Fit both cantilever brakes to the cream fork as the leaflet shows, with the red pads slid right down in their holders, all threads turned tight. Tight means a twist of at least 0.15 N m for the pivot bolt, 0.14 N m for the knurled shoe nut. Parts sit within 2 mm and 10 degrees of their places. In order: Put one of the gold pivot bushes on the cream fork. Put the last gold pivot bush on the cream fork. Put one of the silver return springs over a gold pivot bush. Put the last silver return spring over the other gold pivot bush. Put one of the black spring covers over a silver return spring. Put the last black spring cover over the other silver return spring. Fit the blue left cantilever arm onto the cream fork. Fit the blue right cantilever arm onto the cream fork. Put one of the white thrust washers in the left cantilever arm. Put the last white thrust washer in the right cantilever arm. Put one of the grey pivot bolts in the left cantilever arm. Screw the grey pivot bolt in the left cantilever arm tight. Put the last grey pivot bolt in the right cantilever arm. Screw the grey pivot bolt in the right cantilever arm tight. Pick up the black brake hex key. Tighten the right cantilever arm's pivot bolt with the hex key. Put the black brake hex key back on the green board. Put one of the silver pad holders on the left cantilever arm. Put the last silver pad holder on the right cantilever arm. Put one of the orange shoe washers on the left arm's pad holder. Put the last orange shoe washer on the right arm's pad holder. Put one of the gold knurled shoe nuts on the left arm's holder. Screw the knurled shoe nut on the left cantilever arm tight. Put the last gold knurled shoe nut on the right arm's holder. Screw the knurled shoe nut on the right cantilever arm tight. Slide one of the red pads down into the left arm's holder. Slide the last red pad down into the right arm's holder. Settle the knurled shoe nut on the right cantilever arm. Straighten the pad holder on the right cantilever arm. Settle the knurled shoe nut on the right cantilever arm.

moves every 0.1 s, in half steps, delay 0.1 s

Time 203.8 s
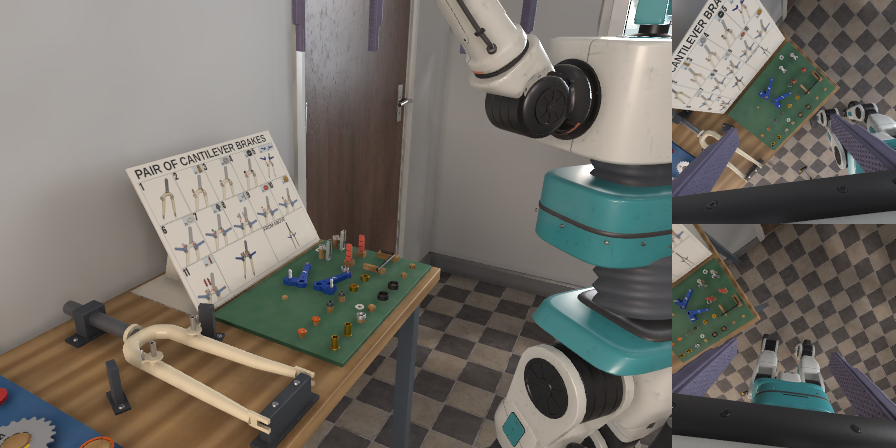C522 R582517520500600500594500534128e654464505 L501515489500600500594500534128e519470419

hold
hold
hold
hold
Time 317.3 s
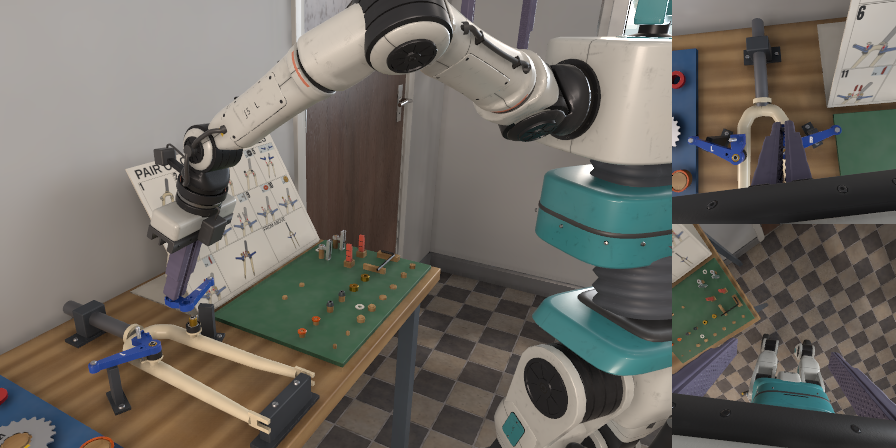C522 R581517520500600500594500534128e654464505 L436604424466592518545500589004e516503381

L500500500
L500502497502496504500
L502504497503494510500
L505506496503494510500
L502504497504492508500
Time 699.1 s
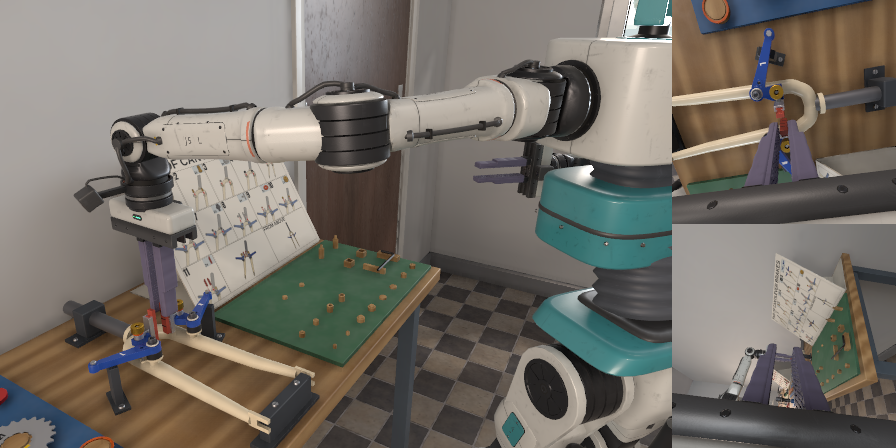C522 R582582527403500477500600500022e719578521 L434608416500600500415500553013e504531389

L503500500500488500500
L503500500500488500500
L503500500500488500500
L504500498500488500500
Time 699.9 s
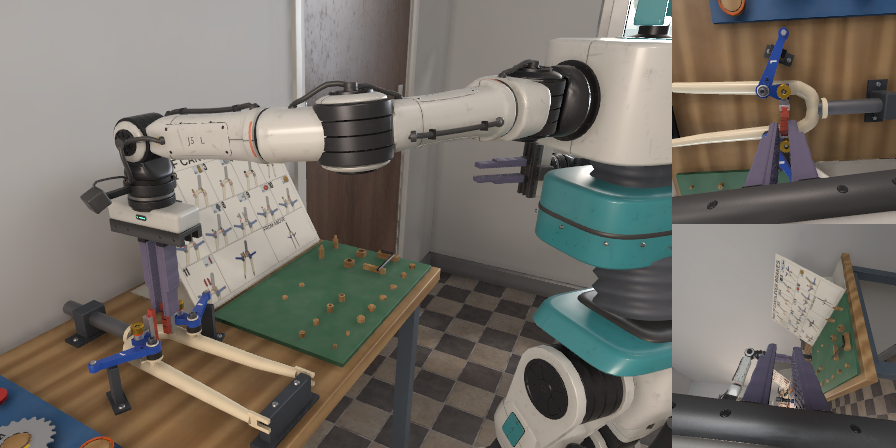C522 R582582527403500477500600500022e719578521 L435608416499600500409499542013e505531387

hold
L500500500500500500500
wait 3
L500500500500500500511
hold
hold
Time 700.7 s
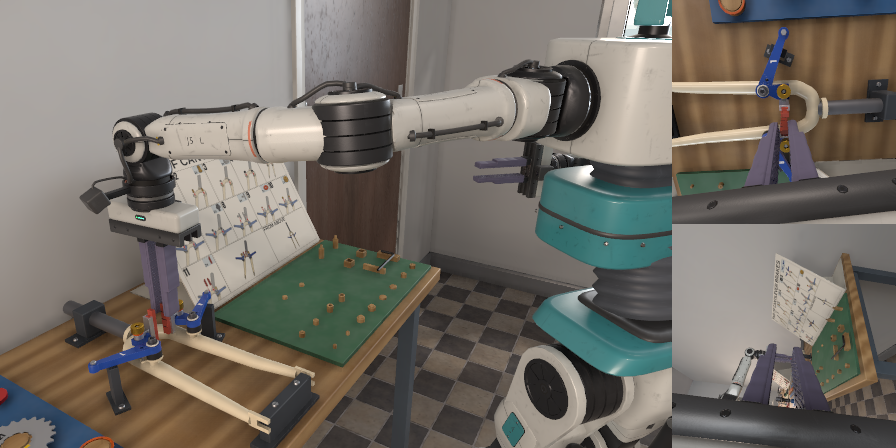C522 R582582527403500477500600500022e719578521 L435608416500600500409500542013e504531388

hold
hold
hold
L500498500
L500490500
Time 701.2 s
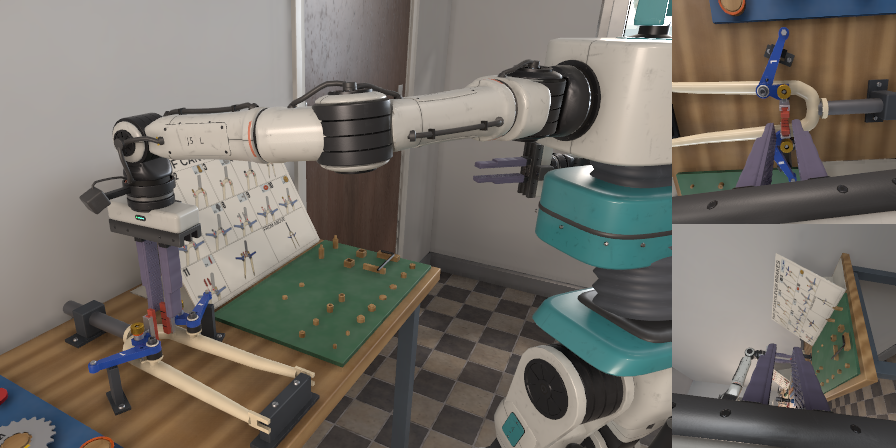C522 R582582527403500477500600500022e719578521 L435608416500600500409500542024e504531388

L503484502500498500500
L507488510
L508494516
L509498519
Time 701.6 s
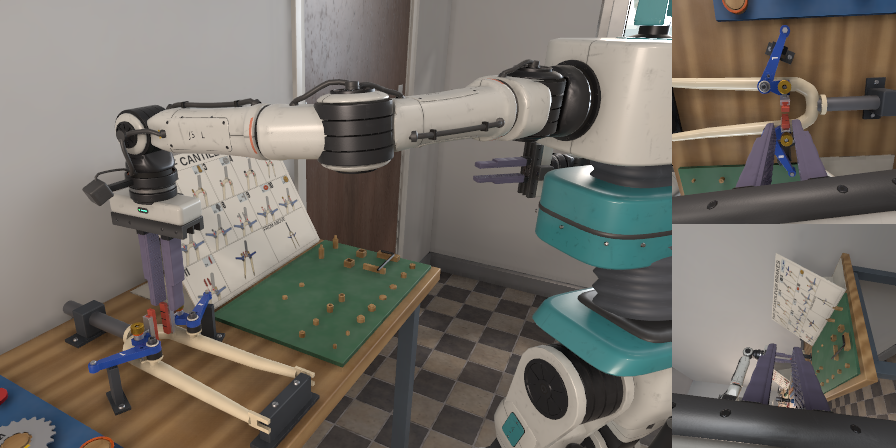C522 R582582527403500477500600500022e719578521 L436605418500600500409500541024e505531387

L510498520
L509496522
L507496518
L504498511
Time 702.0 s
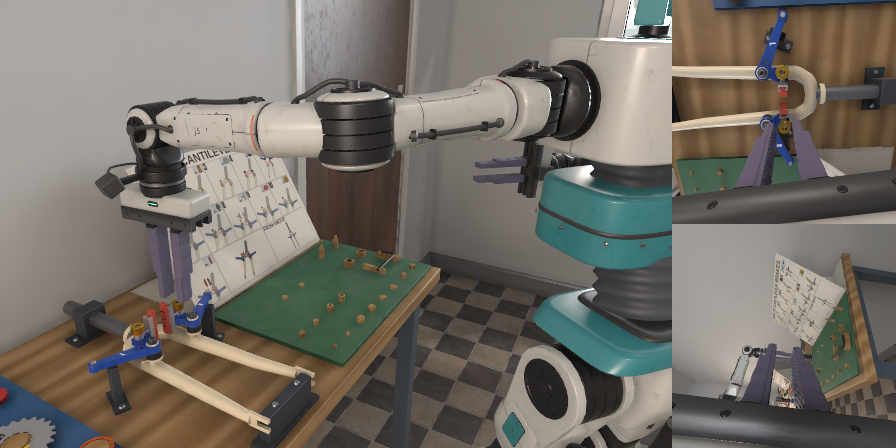C522 R582582527403500477500600500022e719578521 L438604422500600500409500541024e505531387

hold
hold
L500506500500484500500
L499510502500468500500
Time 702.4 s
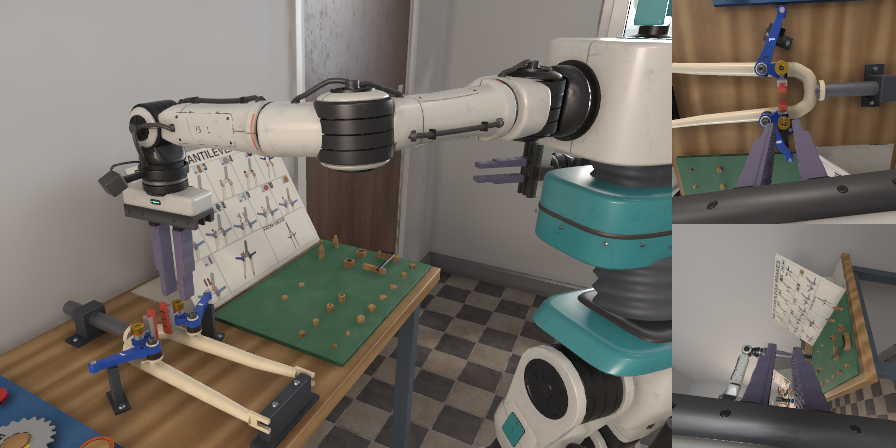C522 R582582527403500477500600500022e719578521 L438604423500600500408500539024e505531387

L499510502500462500500
L499510502501460498500
L499510502501460498500
L499510502500464500500
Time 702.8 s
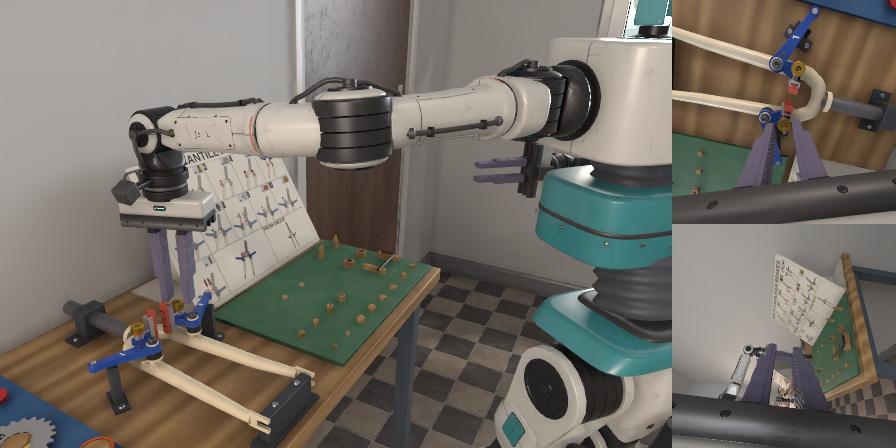C522 R582582527403500477500600500022e719578521 L438607423500600500401500510024e504531388

L500512500500478500500
L500512500
hold
hold
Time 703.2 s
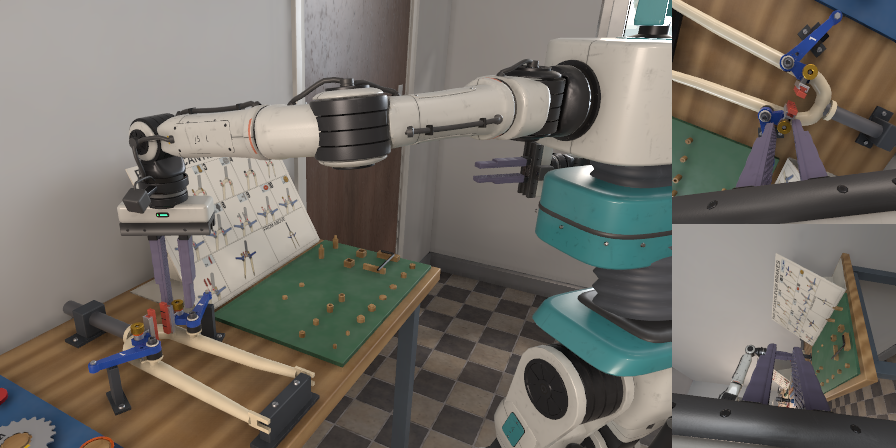C522 R582582527403500477500600500022e719578521 L438609423500600500400500497024e504530389

hold
L500500500500500500476
hold
hold
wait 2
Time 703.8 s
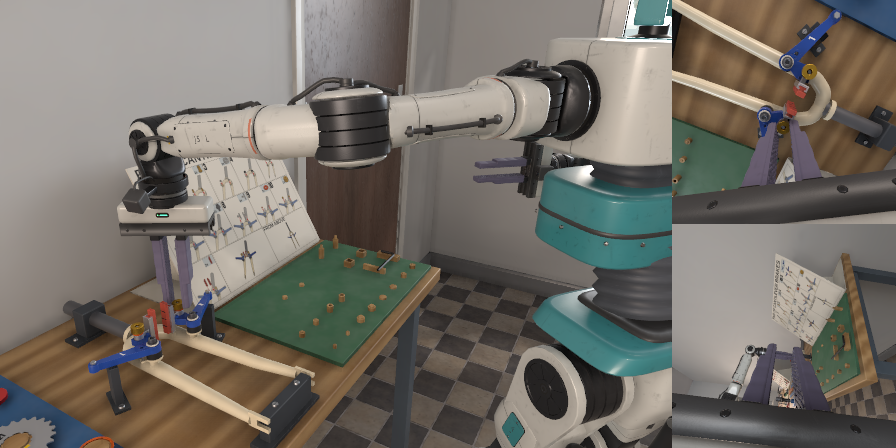C522 R582582527403500477500600500022e719578521 L438609423500600500400500497017e504530389

hold
L501500498500510500500
L501500498500524500500
L501500498500534500500
L501500498499538502500
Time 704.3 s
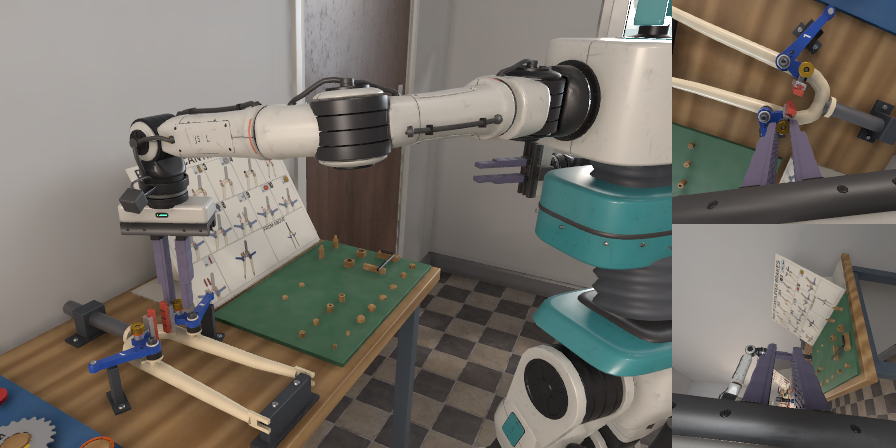C522 R582582527403500477500600500022e719578521 L438609423500600501400500506017e504530389

L501500496497538500500e504506498
L501500496498538499500
L501500496500538500500
L502500497499538502500
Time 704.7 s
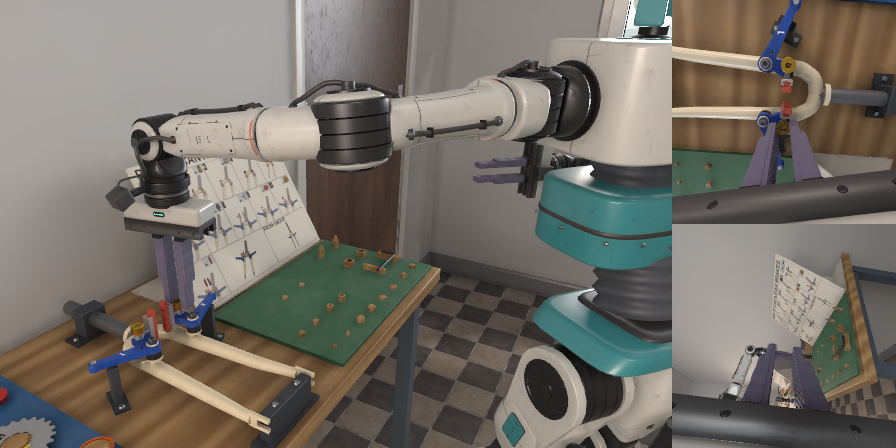C522 R582582527403500477500600500022e719578521 L438609423500600501406500533016e504531388

L502500497497540500500
L502502497498540499500
L503502500500530497500
hold
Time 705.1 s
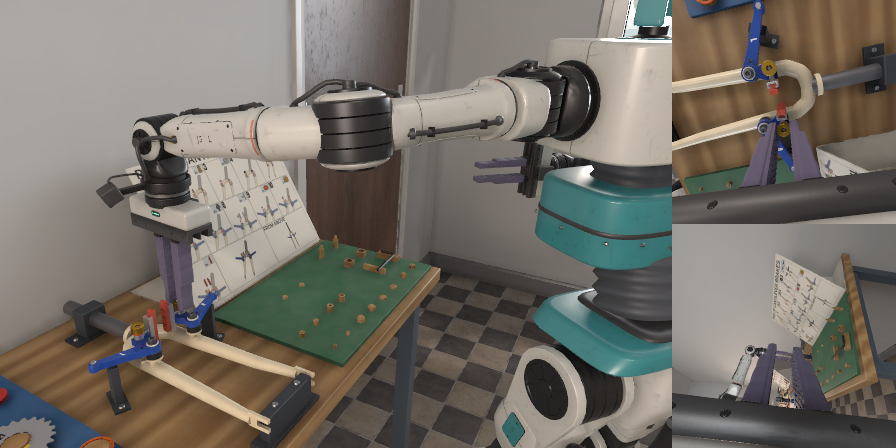C522 R582582527403500477500600500022e719578521 L438609423500600500421500562016e504531388

hold
hold
L504500498500500500510
L504500498500500500508
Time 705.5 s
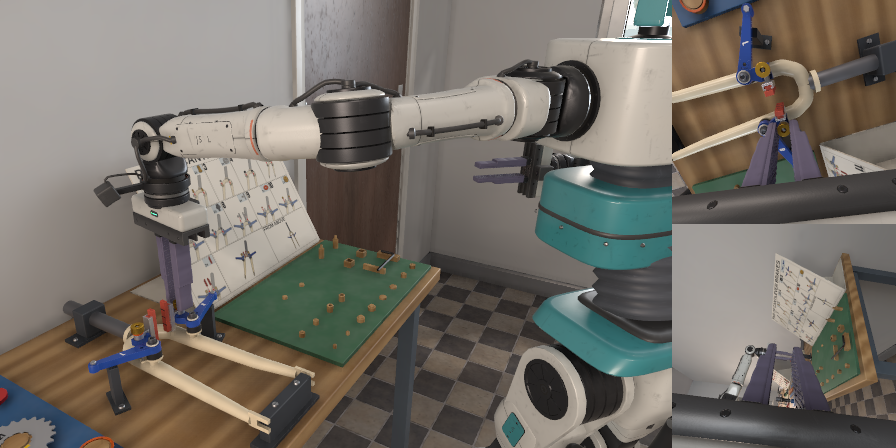C522 R582582527403500477500600500022e719578521 L438609423500600500423500564016e505531388

hold
hold
hold
hold
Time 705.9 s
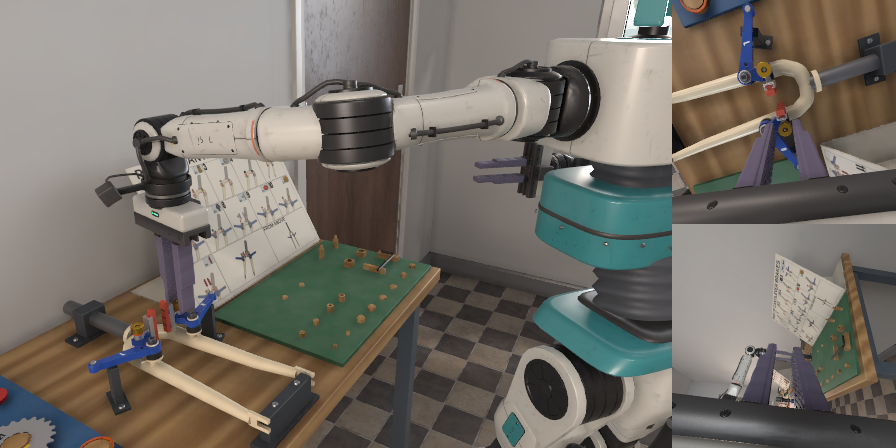C522 R582582527403500477500600500022e719578521 L439609422500600500423500564024e505531387

L499500502500486500500
L498500503500460500500
L498500503500442500500
L499500502500438500500
